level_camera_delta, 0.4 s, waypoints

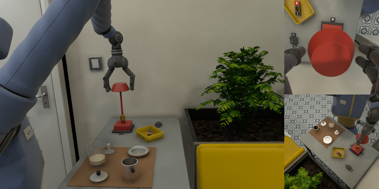R -135 210 1158, 0 100 1, -100 0 7, 110, tips 0 -67 177, 15 66 178, -15 65 178. Base. Camera 1279, -1 22 98, 100 6 0

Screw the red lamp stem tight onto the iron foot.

R500500500500404499501t500500500i500501500m500500500 B500500500
